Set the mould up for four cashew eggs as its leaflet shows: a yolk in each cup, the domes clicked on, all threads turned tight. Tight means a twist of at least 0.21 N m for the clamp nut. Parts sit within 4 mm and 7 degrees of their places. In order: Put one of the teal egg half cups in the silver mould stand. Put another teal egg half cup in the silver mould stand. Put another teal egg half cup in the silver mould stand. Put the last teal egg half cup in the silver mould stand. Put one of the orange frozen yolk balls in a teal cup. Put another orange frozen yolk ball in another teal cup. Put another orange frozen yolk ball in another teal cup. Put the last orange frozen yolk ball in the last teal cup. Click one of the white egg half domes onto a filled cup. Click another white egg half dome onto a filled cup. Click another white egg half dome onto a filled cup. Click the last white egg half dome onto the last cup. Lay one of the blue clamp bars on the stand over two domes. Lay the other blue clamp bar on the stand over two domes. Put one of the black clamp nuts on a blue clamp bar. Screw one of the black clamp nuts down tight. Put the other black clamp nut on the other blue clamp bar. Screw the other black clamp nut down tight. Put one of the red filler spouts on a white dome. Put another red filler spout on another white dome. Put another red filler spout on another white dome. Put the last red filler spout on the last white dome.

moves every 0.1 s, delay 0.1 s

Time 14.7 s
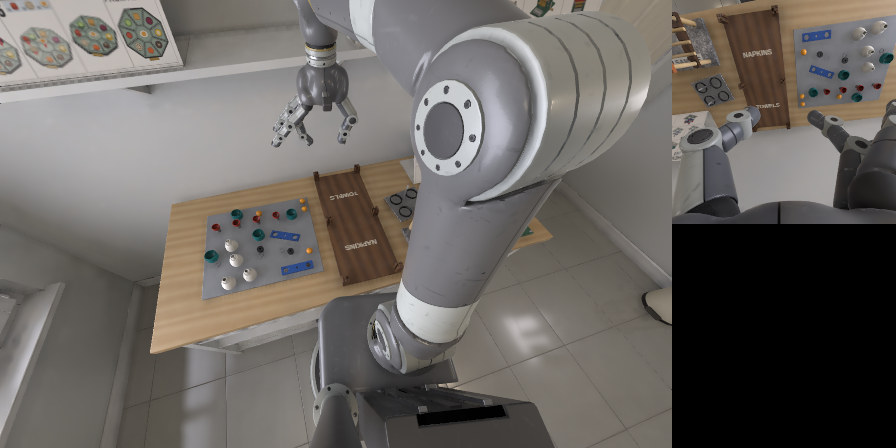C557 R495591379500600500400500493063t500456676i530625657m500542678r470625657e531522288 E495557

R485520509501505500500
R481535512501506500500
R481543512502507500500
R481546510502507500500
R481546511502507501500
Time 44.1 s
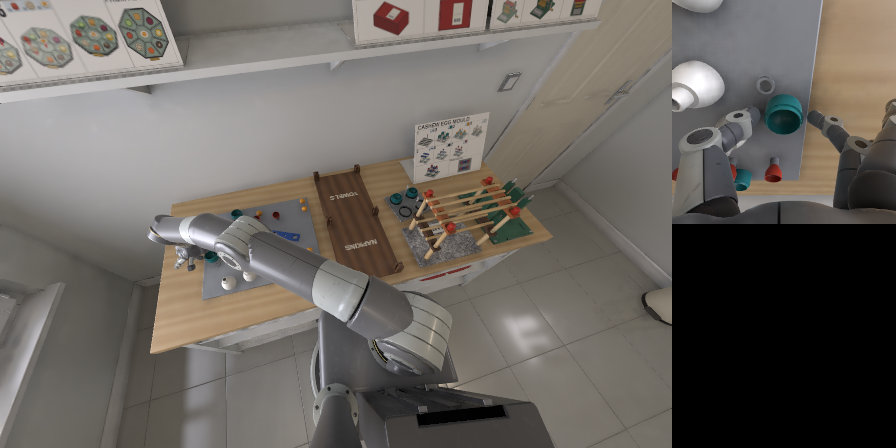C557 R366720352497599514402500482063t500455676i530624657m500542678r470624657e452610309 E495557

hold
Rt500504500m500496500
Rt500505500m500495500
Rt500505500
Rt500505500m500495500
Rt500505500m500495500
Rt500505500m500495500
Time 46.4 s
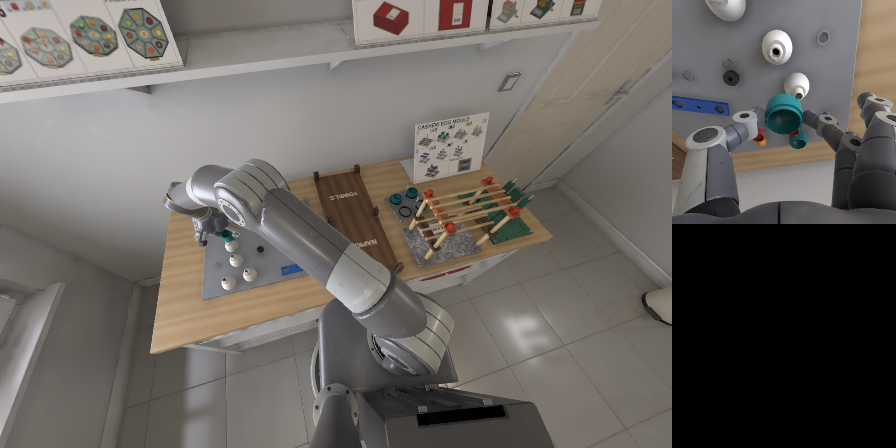C557 R396693368501599514400499510046t500464676i530599674m500534678r470598675e469571316 E495557

R545482522500513499500
R547483520500513499500
R548485519500513500500
R549488519499513500500
R550490519499513499500
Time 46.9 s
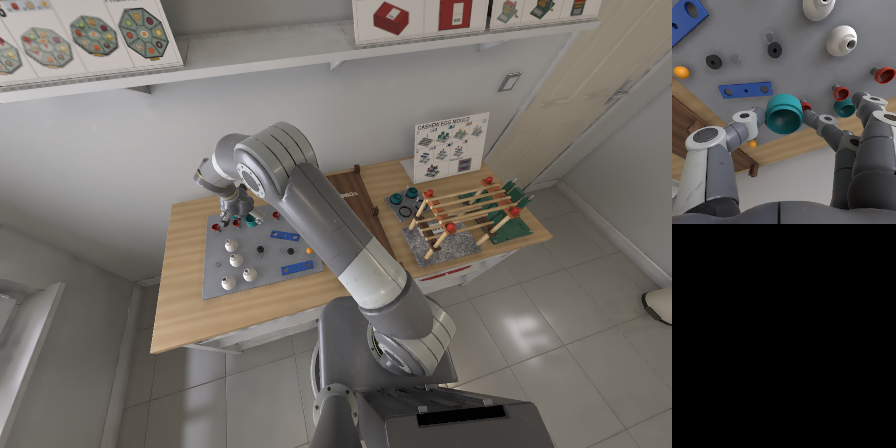C557 R422684379504599514406499534046t500464676i530594676m500534678r470595677e483557319 E495557

R550492517500513499500
R550493515500513499500
R551495515500513499500
R552497515499513500500
R552500513499514500500
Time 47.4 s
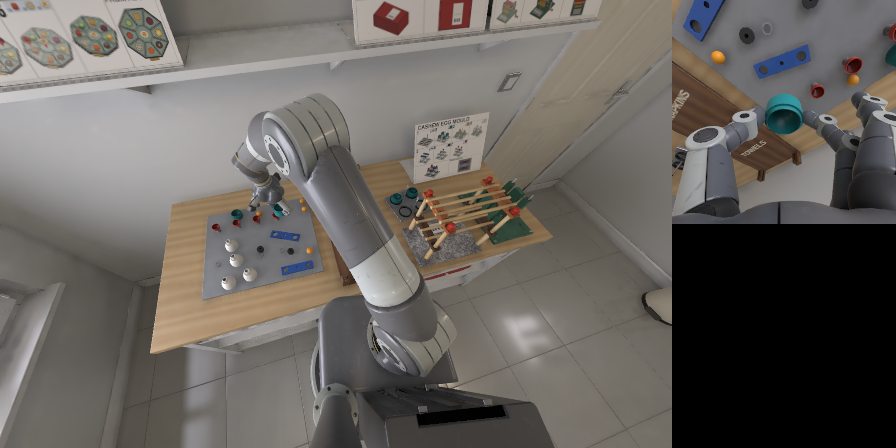C557 R450680388508599512418500557046t500464676i530594676m500534678r470595676e495549320 E495557

R553501512500514499500
R552501512500513499500
R552501512500513499500
R552502512500513500500e514497504
R552502512500513500500
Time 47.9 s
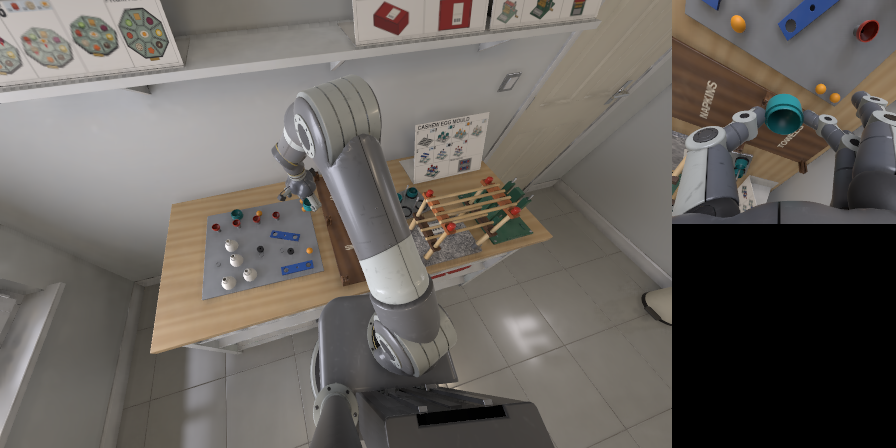C557 R479681395511599509435500576046t500464676i530594676m500534678r470595676e505546323 E495557

R552502512500513499500
R552502512500513499500
R553502512500514500500
R552502512500514500500
R552502512500513500500
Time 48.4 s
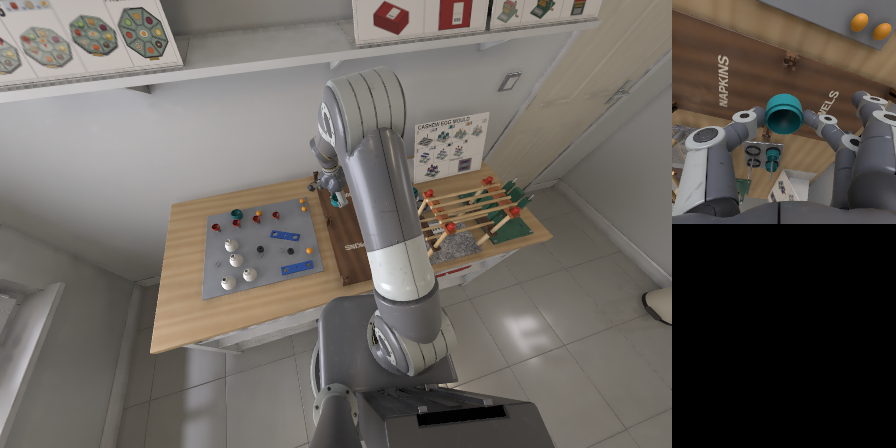C557 R509682401513599506457500590046t500464676i530594676m500534678r470595676e514545327 E495557

R553502513500513500500
R553502512500513500500
R553501512500513500500
R552502512500513500500
R552502512501513500500
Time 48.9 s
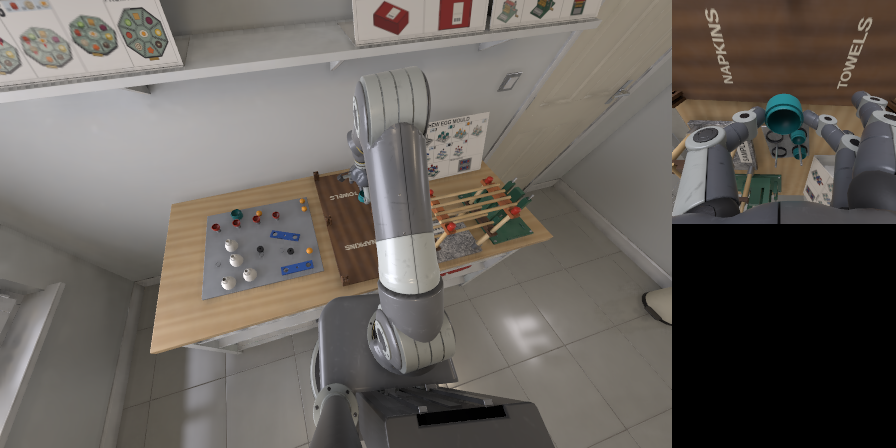C557 R538683408513599502482500598046t500464676i530594676m500534678r470595676e526549334 E495557

R552502512501513499500
R553502512500513499500
R552502513500513500500
R553502512500514500500
R553502511501514500500
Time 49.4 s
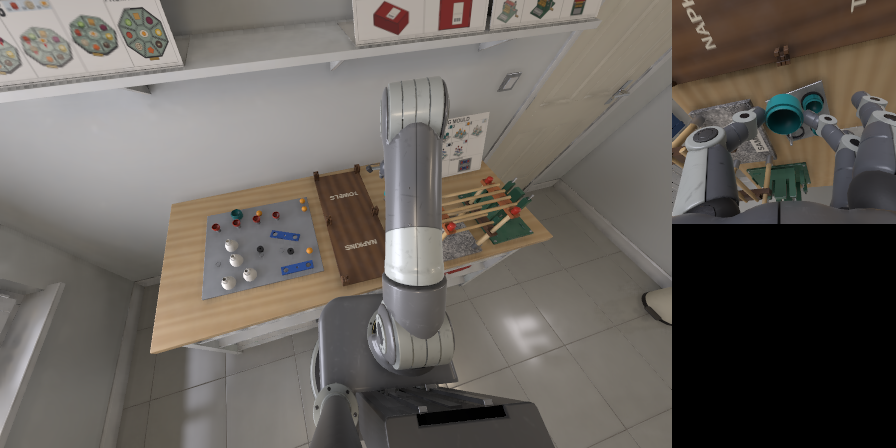C557 R568684415514599498508500600046t500464676i530594676m500534678r470595676e538556341 E495557

R552502512501513500500
R552502512500513500500
R552504512500513500500
R549511511501512499500
R544519510501511499500
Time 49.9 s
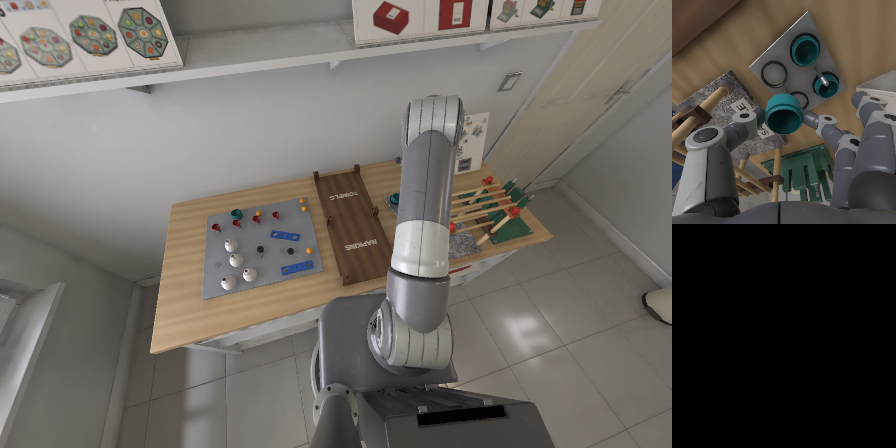C557 R597686421513599495533501594046t500464676i530594676m500534678r470595676e552569349 E495557

R532529508501508500500
R521537505501505500500
R510541502
R502540501
R500533500501500499500
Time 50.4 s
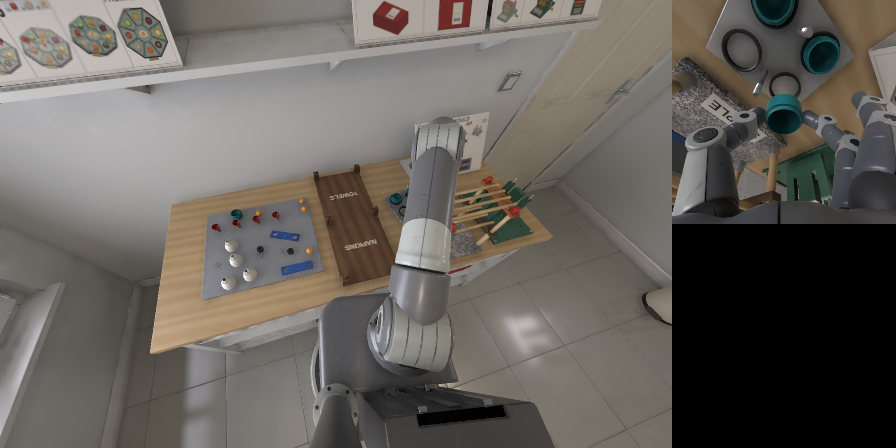C557 R610705424512599493544501590046t500464676i530594676m500534678r470595676e560587355 E495557

R499524500
R499513500
hold
hold
hold
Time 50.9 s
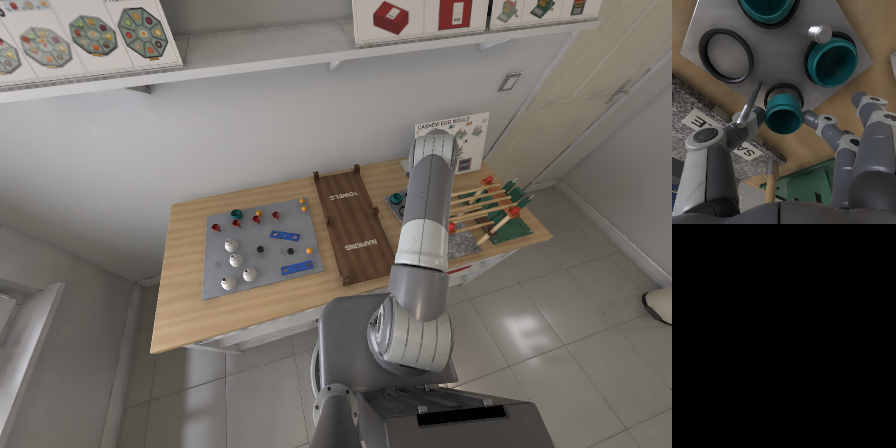C557 R610714424513599494544500590046t500464676i530594676m500534678r470595676e561591356 E495557

R499502500
R498505500
R499506500
R500506500
R500506500
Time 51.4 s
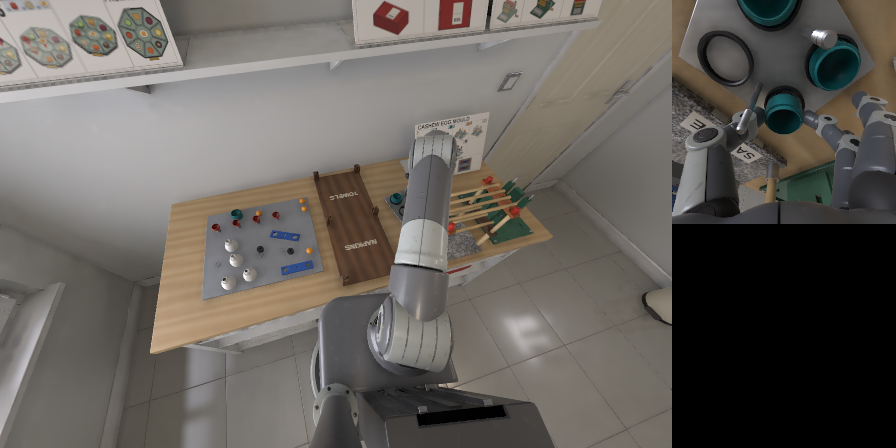C557 R610716424513599494544500590046t500464676i530594676m500534678r470595676e561592357 E495557

R500506500
R500506500
R500505500
R500503500
hold
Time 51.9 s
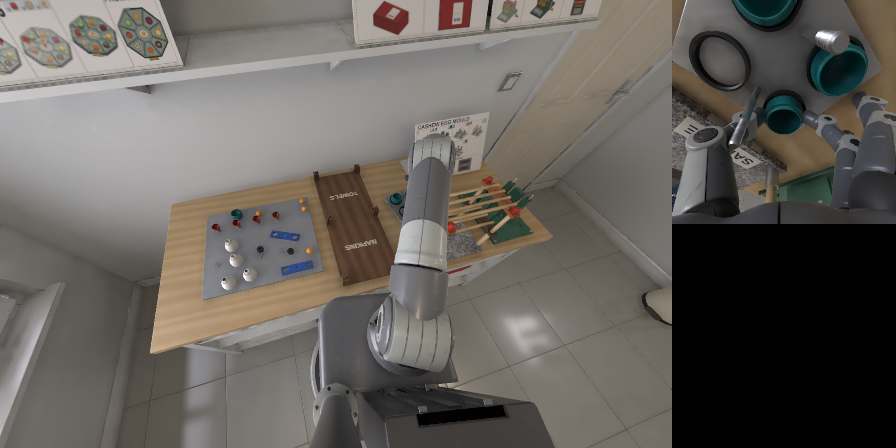C557 R610719425513599494544500590046t500464676i530594676m500533677r470595676e561594357 E495557

hold
Rt500505499m500492498
Rt500500499m500499500
R500499500t500498500m500501500
R500497500t500497500m500503500
R500490500t500497500m500504500
R499481500t500493500i500509496m500507500r500509496
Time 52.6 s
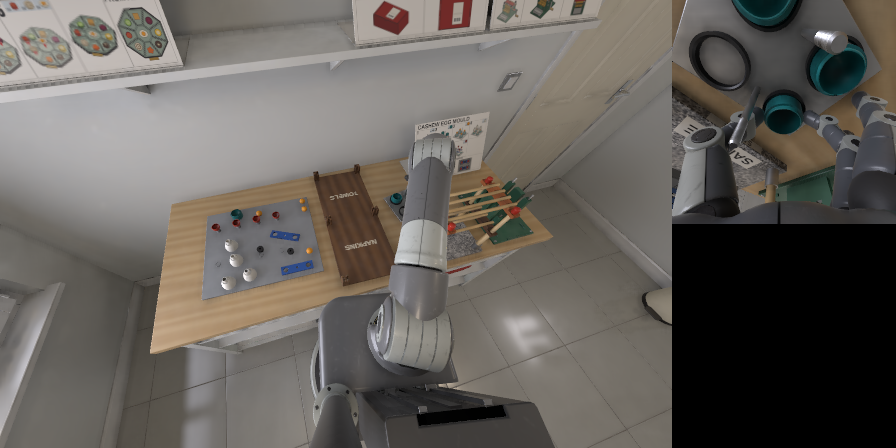C557 R610717424513599494544500590052t500461676i530594676m500536678r470595676e561593357 E495557

R497470500500499500500t500494500i500519490r500517491
R493463499499498500500i500518490r500521487
R483462498499494500500i500516490r500519487
R471467498499489499500i500513491
R459479497499485499500i500511492r500509493
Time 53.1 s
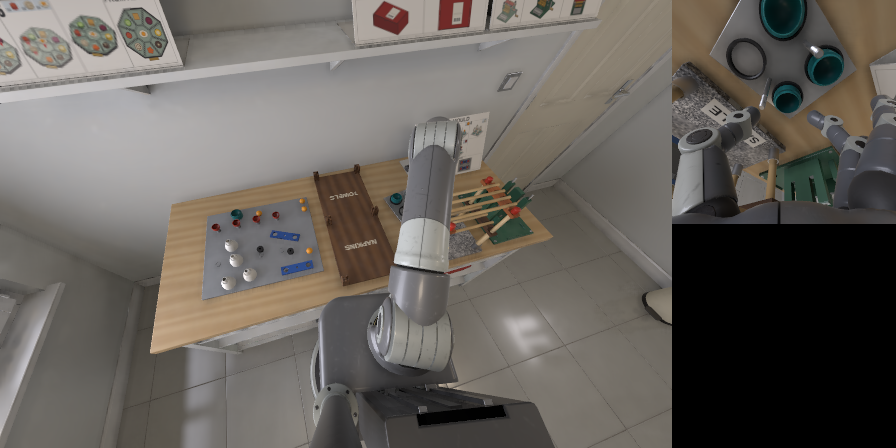C557 R602699424514599496534499594063t500456675i530617663m500542678r470620661e554577353 E495557

R451490496499483499500i500507494r500504496
R450497496499482498500i500503497r500503497
R449500496499482498500r500503497
R448501496499482499500i500504496
R449501496499482499500
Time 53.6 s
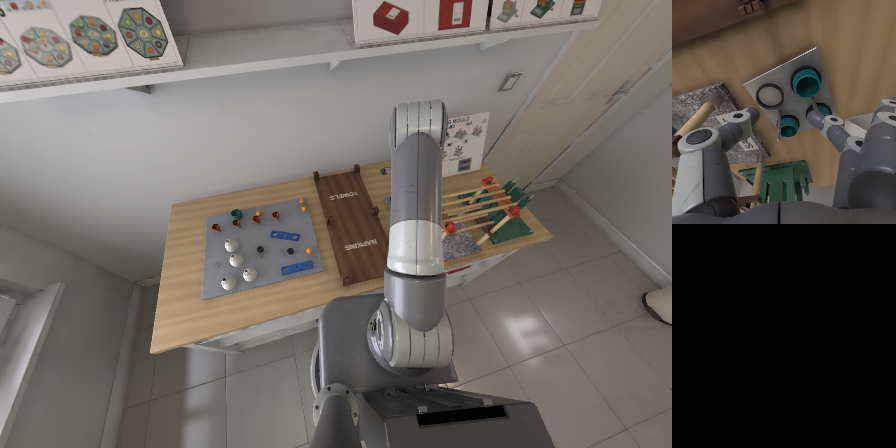C557 R574696422518598500500500600063t500456675i530621660m500542678r470622660e540566348 E495557

R450501496500482498500r500505496
R450501495500482498500i500503497
R449501495500482499500i500503497r500503498
R450501496500482499500
R450501496500482499500i500503497
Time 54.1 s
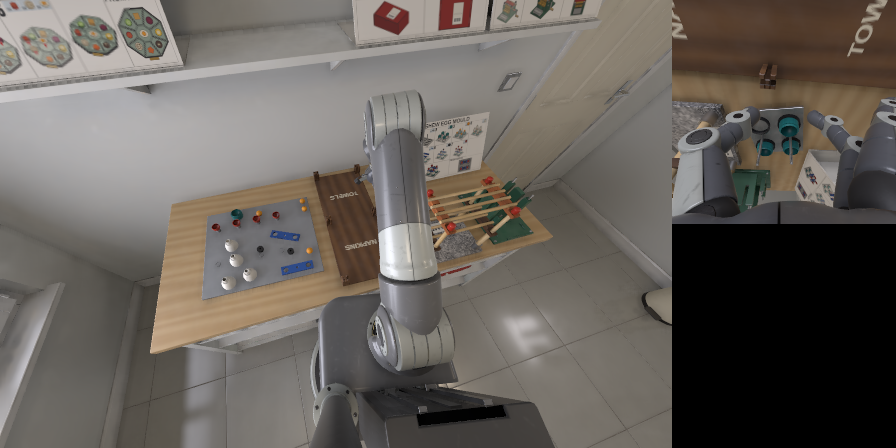C557 R546697420519598507465500594063t500456675i530620661m500542678r470626656e526561344 E495557

R450502496500482498500r500499501e473496492
R450501495501482498500e474497492
R449501496501482499500i500503497e478497491
R450501496501482499500e479498492
R450501496501482499500i500503497e480499492
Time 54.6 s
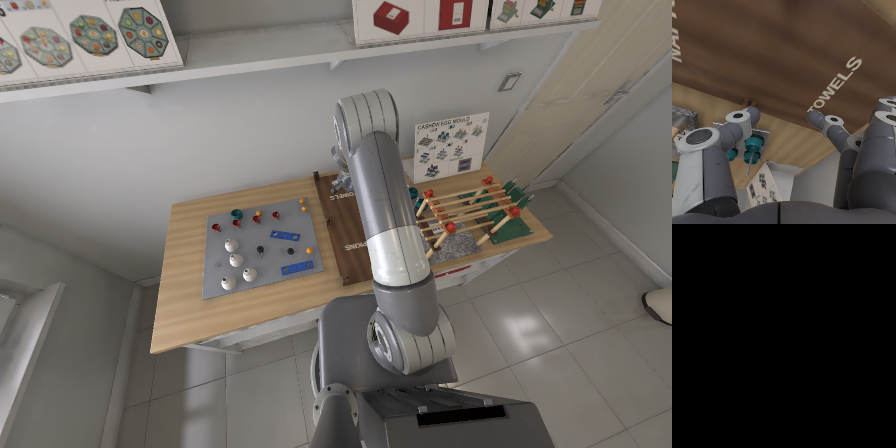C557 R518698418518597515435500576063t500456675i530618663m500542678r470625657e512559339 E495557

R450501496501482499500i500503497e481500492
R450501495501481499500i500503497e481501493
R451501495501481500500
R450502496501482500500
R450501496502482499500
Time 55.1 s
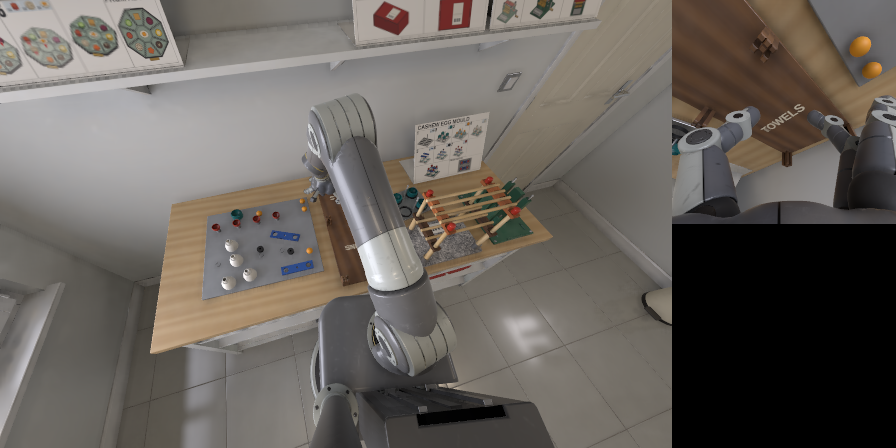C557 R490699416513597523412500548063t500456675i530616665m500542678r470625657e503560336 E495557

R450501496502482499500i500506495
R450501496501482500500
R451501496501482500500
R451501496502482500500i500505496
R450501496502481501500i500505496
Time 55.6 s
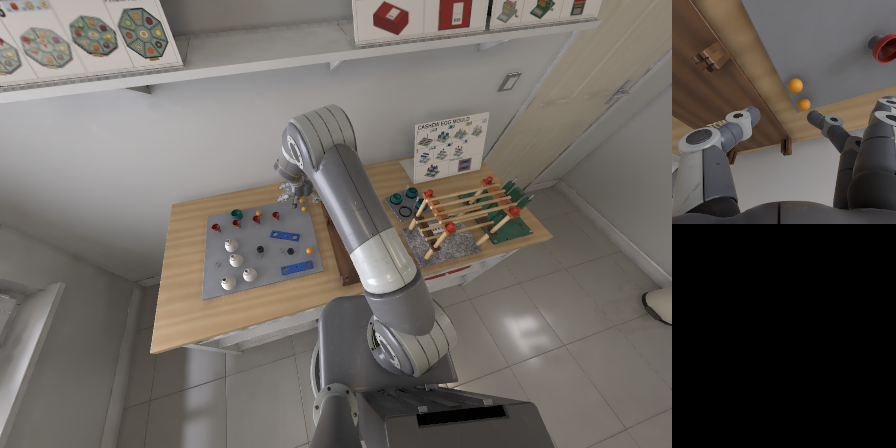C557 R461699413505596529401501514063t500456675i530619662m500542678r470625657e494563333 E495557

R451501496502481501500i500505496
R452501496502482501500i500504496
R450501496502482501500i500503497
R450501496502482500500
R451501497502482501500
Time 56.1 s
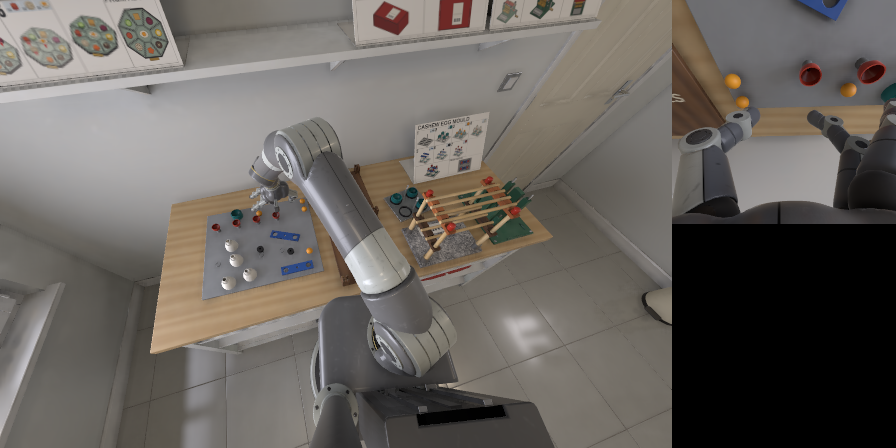C557 R433700411494595531402501478063t500456675i530624657m500542678r470625657e488570334 E495557

R451501496501482501500
R451501497501482501500
R450501497502482502500
R451501496502481502500
R451500496501481502500
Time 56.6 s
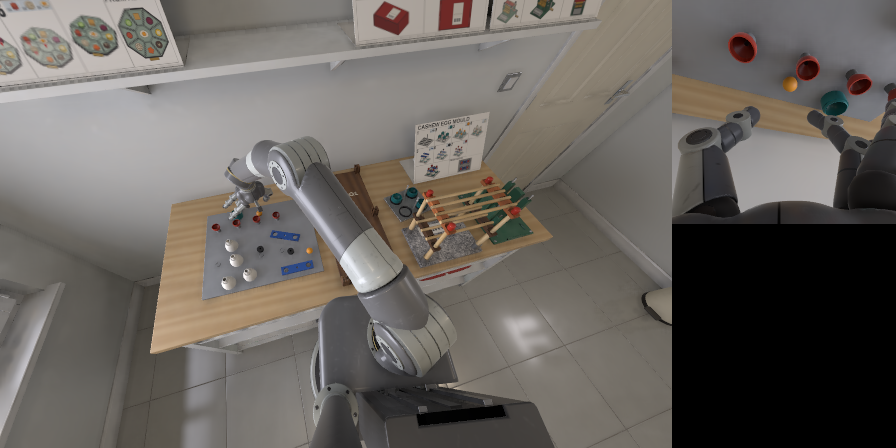C557 R405701409482594529416501446063t500456676i530624657m500542678r470625657e482582337 E495557

R451501497501482502500
R452502497502483502500
R461505498502486502500
R474507499501490502500
R487505499500495501500
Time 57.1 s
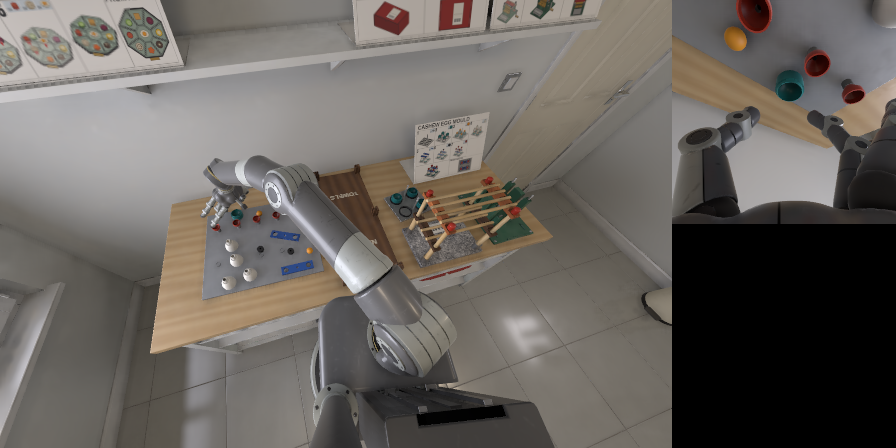C557 R382703408472593524435500424063t500456676i530625657m500542678r470625657e476600338 E495557

hold
hold
hold
hold
hold
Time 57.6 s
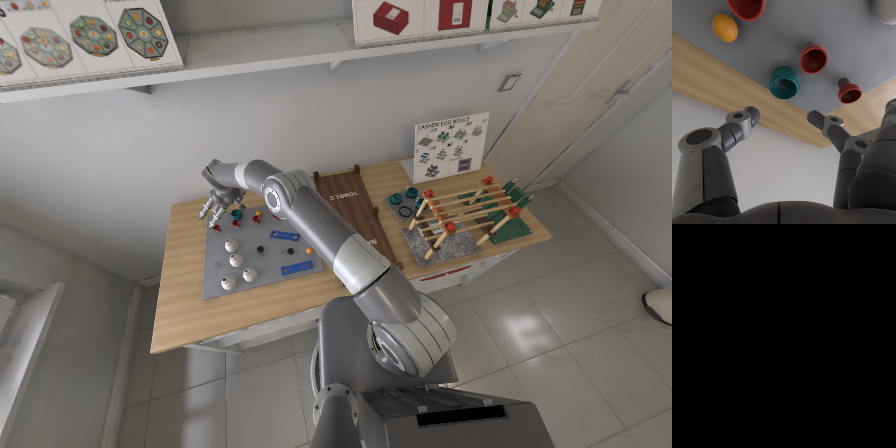C557 R381703408472593524436500423063t500456676i530625657m500542678r470625657e475601337 E495557

R501506500502500503500
R501513500504500505500
R502519500505500506500
R501523499505499505500
R501525499503499504500
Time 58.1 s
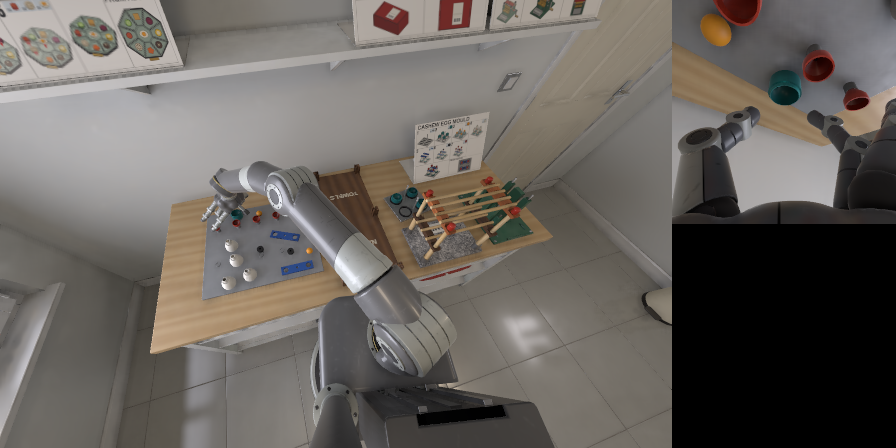C557 R382711408465589530436501423063t500456676i530625657m500542678r470625657e476600339 E495557

R501523499
R501518500501500501500
R500513499
R500507499
hold
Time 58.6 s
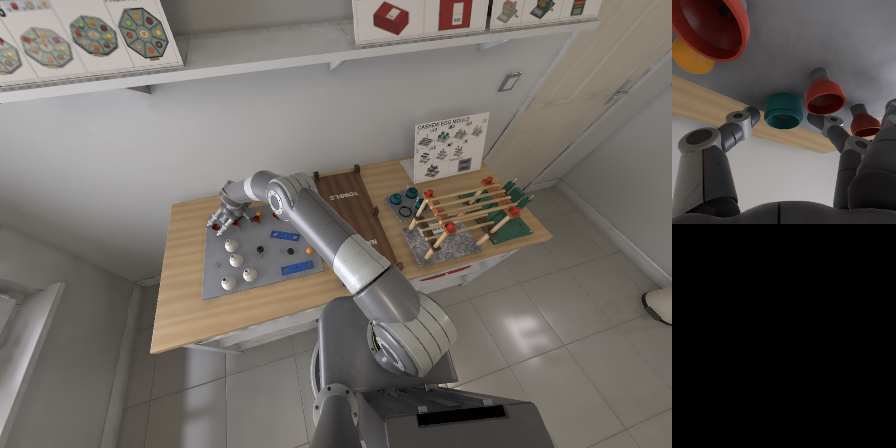C557 R382720407463588531437500423063t500456676i530625657m500542678r470625657e476605339 E495557

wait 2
Rt500504500m500496500
Rt500505500
Rm500496500
Rt500505500m500496500
Rt500505500m500496500
Rm500496500
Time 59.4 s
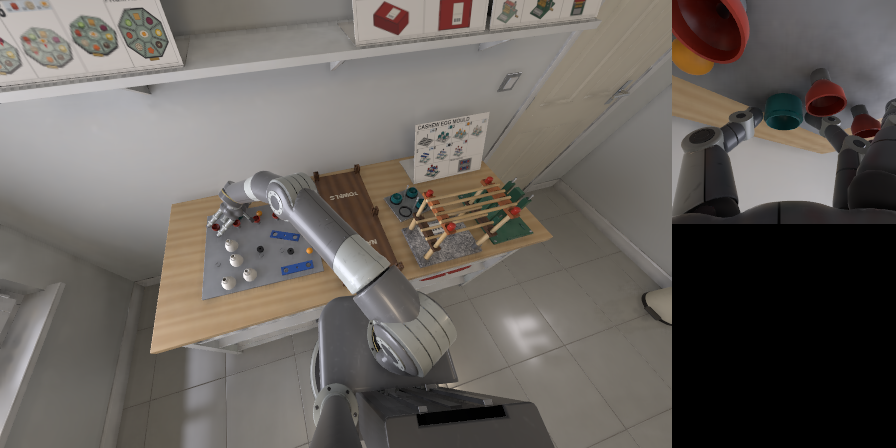C557 R382720407463587531437500423053t500461676i530625657m500537678r470625657e476605339 E495557

Rt500505500m500496500
Rt500500501m500500501
Rt500503499i500499501m500495499r500499501
Rt500506498i500493506m500489497r500496504
R500499500t500510498m500484496r500491507
R501490500t500509498i500492506m500486497r500491508
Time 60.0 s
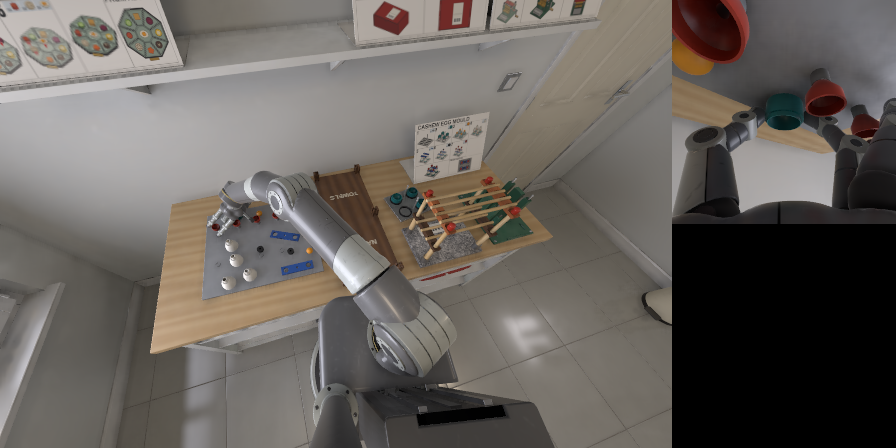C557 R382720407463588531437500423046t500464675i530620661m500534677r470621660e476605339 E495557

R503480500500501500500t500510498i500492506m500485497r500492506
R513473501500506500500i500492506r500492506
R526472500500510500500i500492505r500492505
R539478500500515500500i500492505r500492505
R549487500499519499500i500492505r500492505
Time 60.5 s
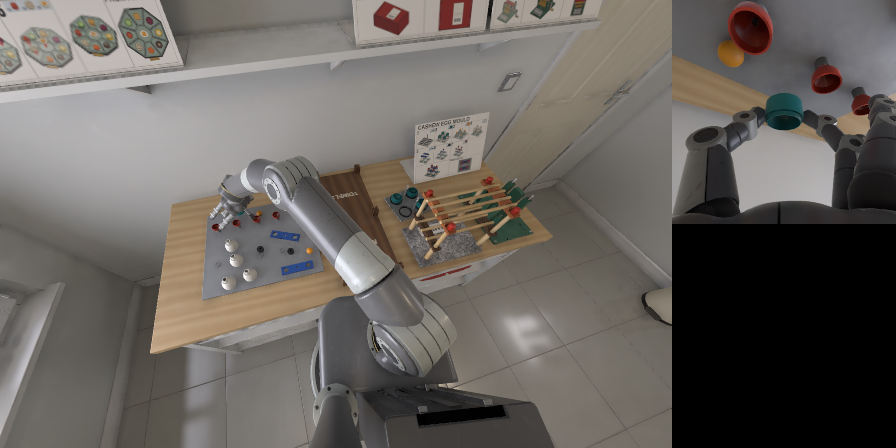C557 R392707408467587536426500433046t500465676i530608669m500534678r470608670e477587335 E495557

R553491501499521499500i500492505r500492505
R553491502500522499500i500492505r500493504
R553492502500522499500
R553492501500521499500
R554493502500521499500
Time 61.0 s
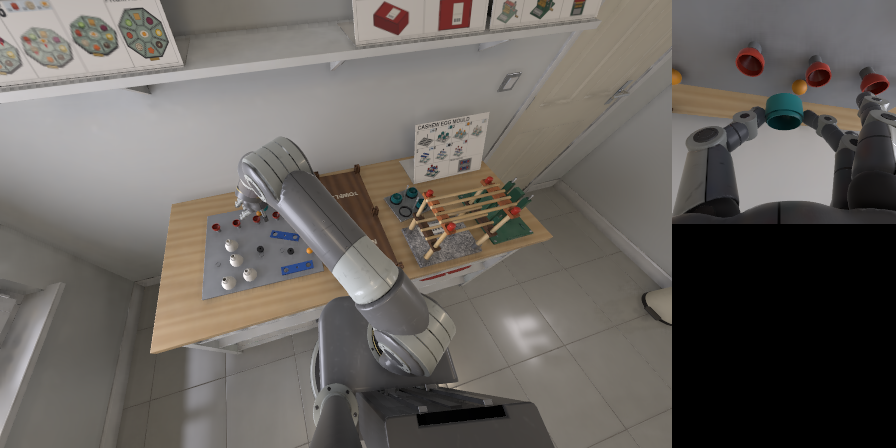C557 R422702409484587546405499468046t500465676i530599675m500534678r470600675e475570323 E495557

R553493502500522499500r500498501
R553493501500522499500
R552492501500521499500
R553493502500521498500
R553493502499521498500
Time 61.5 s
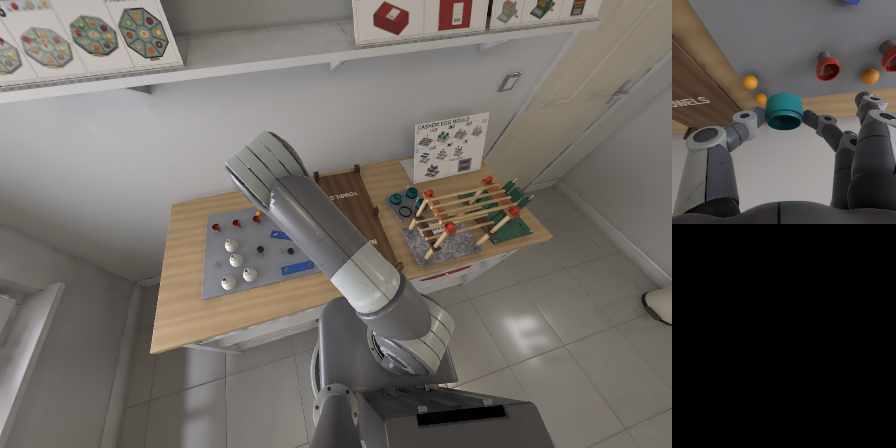C557 R452698410503587549400499508046t500465676i530598675m500534678r470598675e474563316 E495557

R552493502499521499500
R553492503500522499500
R553492502500522499500e502497499
R552493502500521499500e503498502
R552493503500521499500e506498505
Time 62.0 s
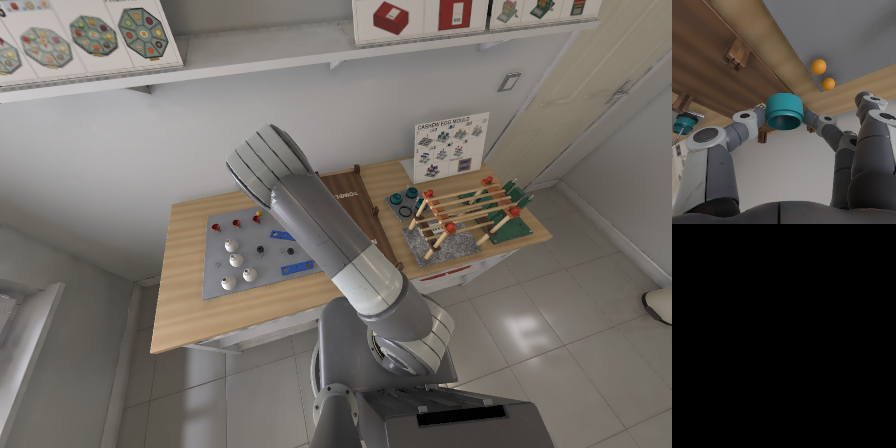C557 R482694411523587543412500547046t500465676i530598675m500534678r470598675e477560316 E495557

R553492503500521499500e509498508
R553492502499521500500e510498509
R553492502499521500500e511499511
R553492503500521499500
R553492504500521499500
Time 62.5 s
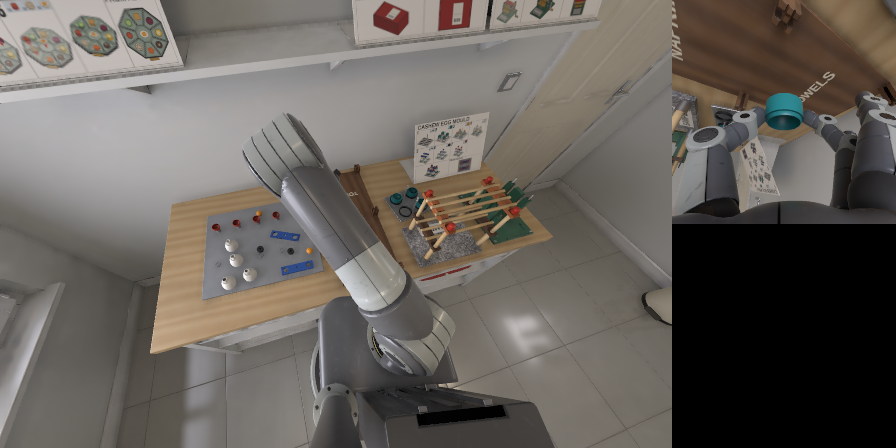C557 R512689412538588530438500579046t500465676i530598675m500534678r470598675e483559321 E495557

R553492503500521500500
R553492503500521500500
R554492503500521499500
R553493503499521499500
R553492503500520500500
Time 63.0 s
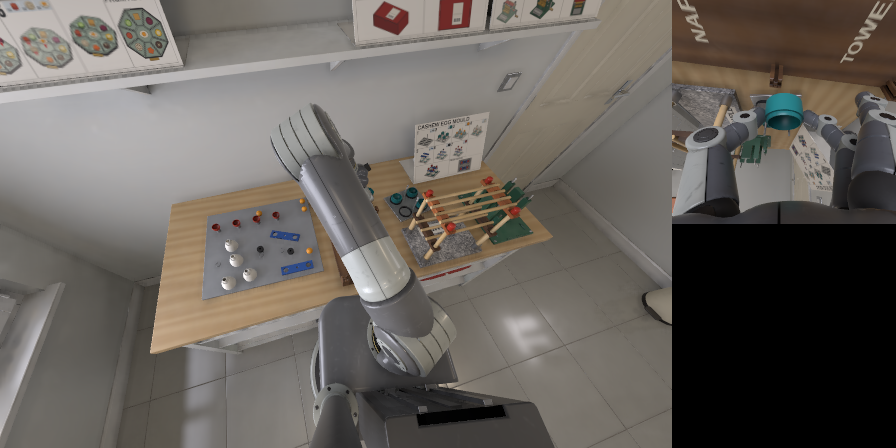C557 R542685413547587512475501597046t500465676i530598675m500534678r470598675e493561331 E495557

R554492503500520500500
R554492503500521500500
R554493503500521500500
R554497503500520500500
R552503503500520500500
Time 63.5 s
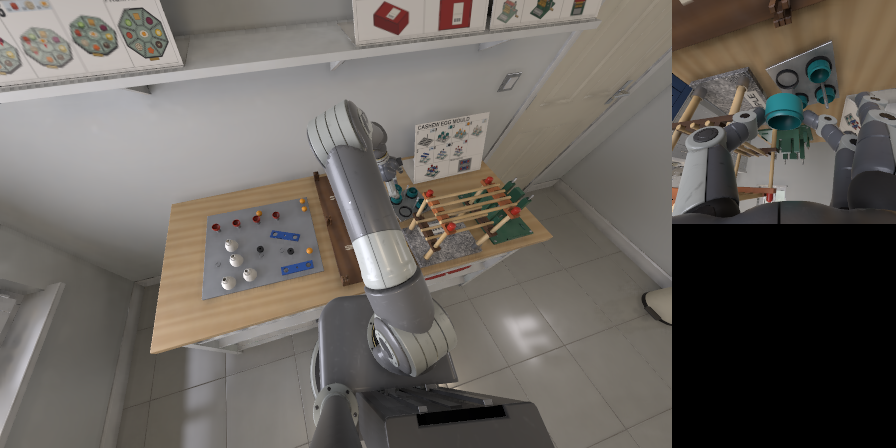C557 R572682414548588492515501599046t500465676i530598675m500534678r470598675e507567343 E495557

R543516503500516500500
R531530502500512499500
R517539501501507499500
R507542500501502500500
R501542500
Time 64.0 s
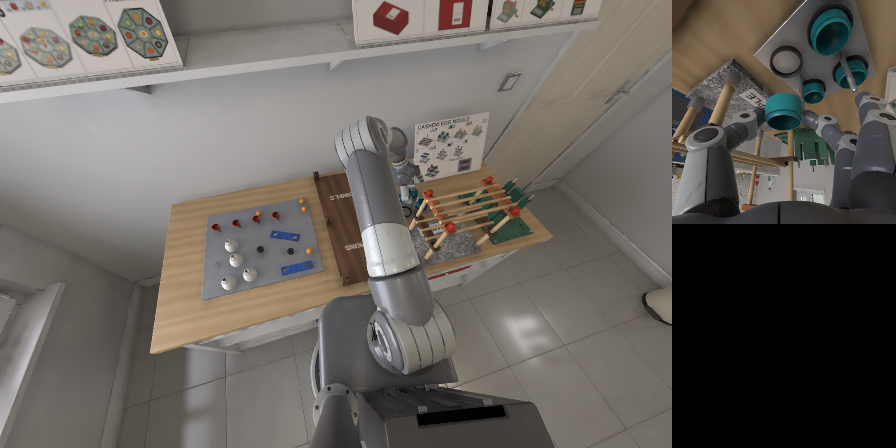C557 R587698415545587483535500594046t500465676i530603673m500534678r470598675e517583354 E495557

R499542498i500497502r500499500
R500535498
R500525498e498519505
R500513498i500497501r500498501
hold
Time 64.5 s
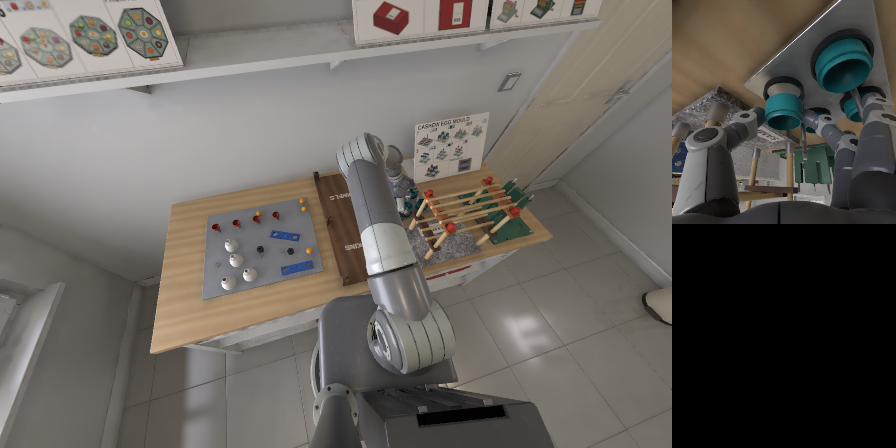C557 R587714415546587483534500594046t500465676i530605672m500534678r470596676e517594357 E495557

hold
Ri500493504
Ri500506496r500506497
hold
Ri500506496r500507497
Ri500506496r500507496
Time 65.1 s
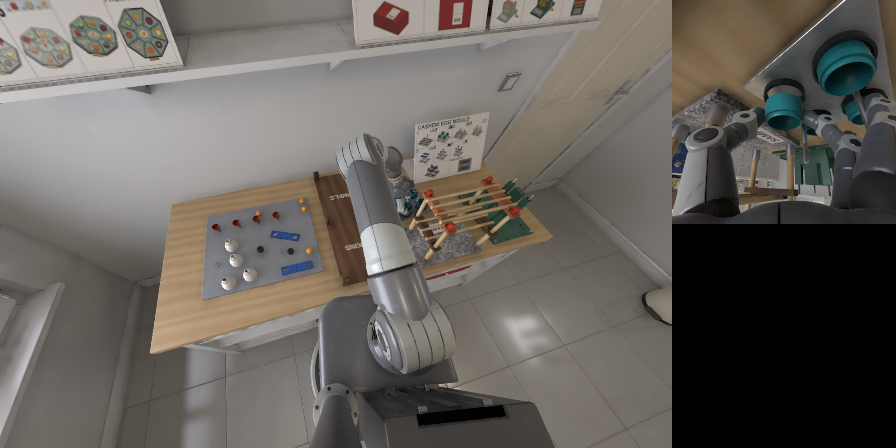C557 R587714414545588483534500594046t500465676i530610668m500534678r470600674e517594357 E495557

Ri500506496r500507496
Ri500506496r500506496
Ri500506495r500506496
Ri500506495r500506496
hold
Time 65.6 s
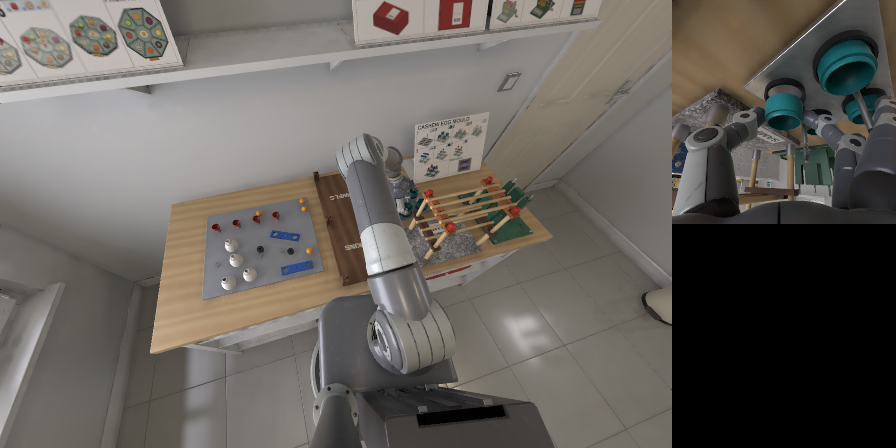C557 R587714414545588483534500594046t500465676i530618663m500534678r470609669e517594357 E495557

hold
R500502500
R500505500
R500506500
R500506500
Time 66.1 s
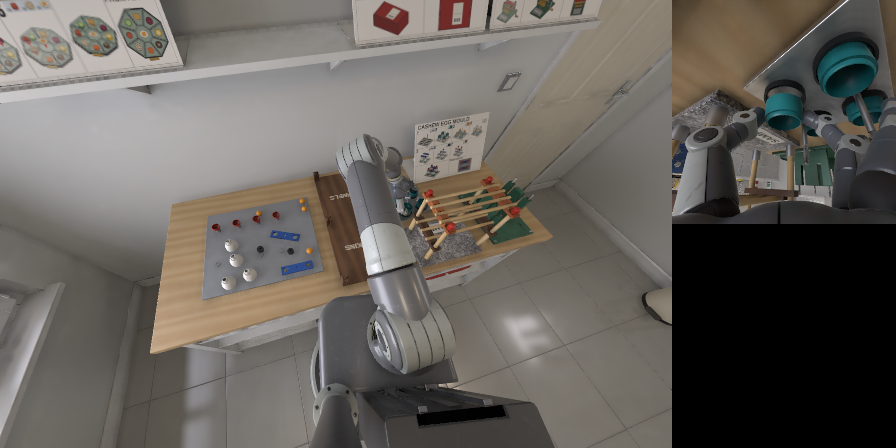C557 R587715415545588483534500594046t500465676i530621660m500534678r470612667e517595358 E495557

R500506500
R500506500
R500506500
R500506500
hold
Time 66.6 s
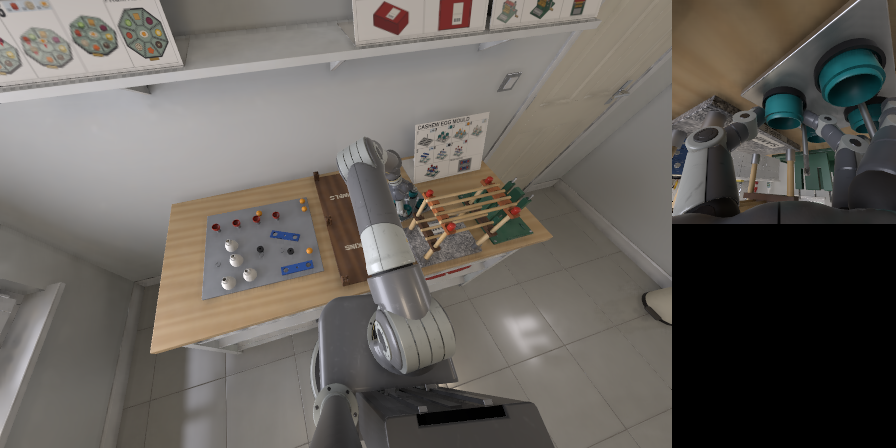C557 R588718415546587483534500594045t500465676i530621660m500534678r470612667e518597359 E495557

hold
hold
hold
Rt500505499i500501499m500493499r500503498
R500499500t500499500i500499500m500499500r500501500
Rt500498500i500499500m500501500r500499500
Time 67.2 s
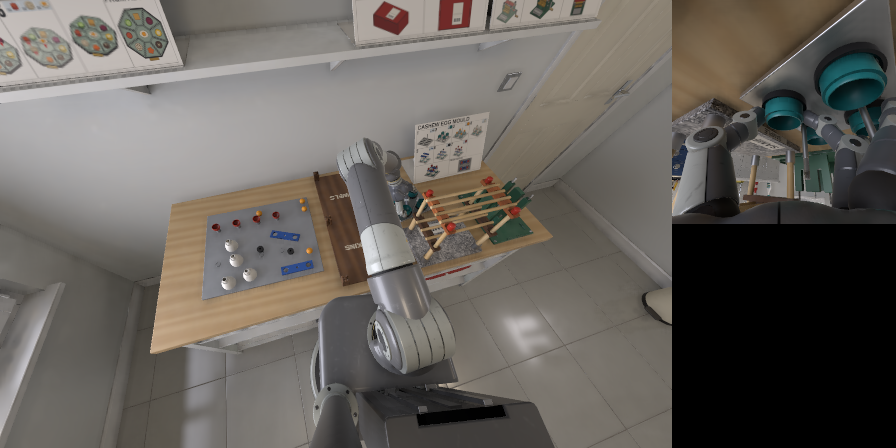C557 R587719415545588484534500594046t500464676i530622659m500534678r470613666e518597358 E495557

R500497500t500497500i500500501m500502500r500498501
R500491500t500496500i500501500m500504500
R500484500t500493500i500501499m500507500r500504497
R500475500i500501499r500508494
R500467499i500503498r500510493
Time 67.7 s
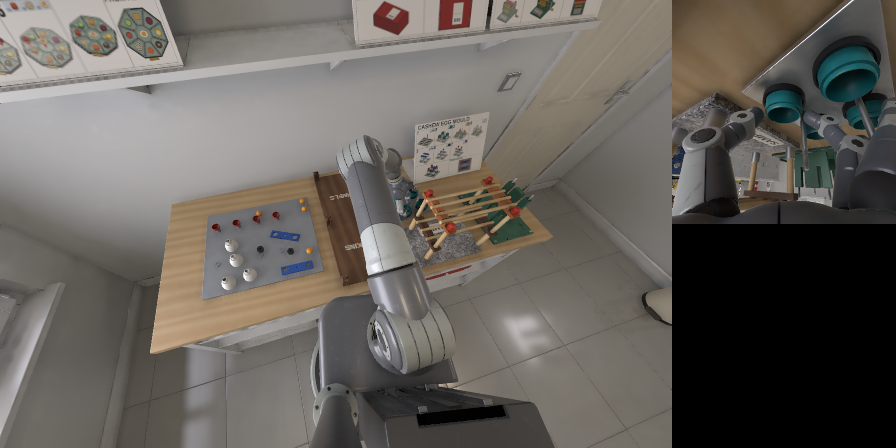C557 R587714415545588484534500594057t500459676i530621660m500540678r470613666e517592357 E495557

R500460500r500509493
R500458500
R498459500499500500500r500502498
R494460499499499500500r500504497
R483464500500495502500
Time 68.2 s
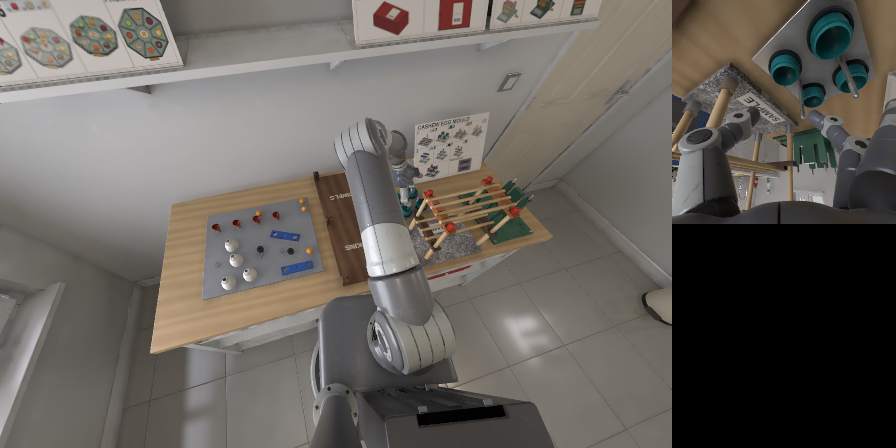C557 R586692414545588484533500594063t500456676i530624657m500542678r470621660e515577351 E495557

R471471500500491503500r500503497
R461485500500487504500i500500499
R453498500501485505500
R450505500501484506500i500501499
R450508500500484506500
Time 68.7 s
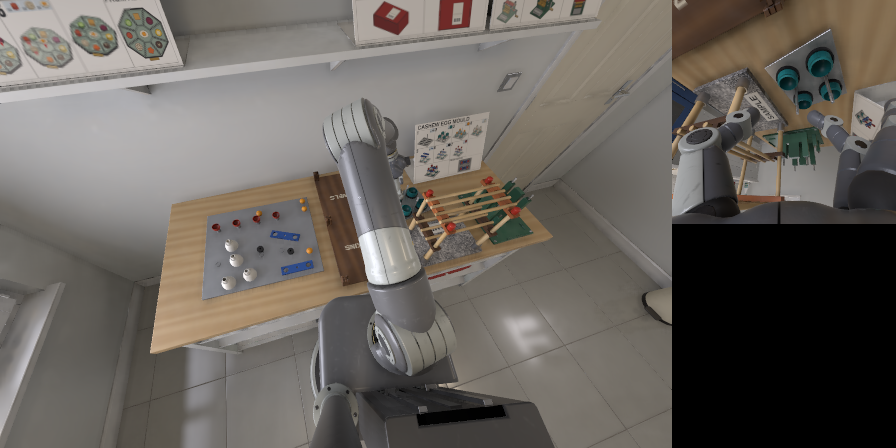C557 R566682415541591496511500599063t500456676i530624657m500542678r470625657e509563341 E495557

R451509501499485506500
R450509501499484506500
R450509500500484506500e492493491
R451509500499484506500e493496493
R451509500498484506500e496497496
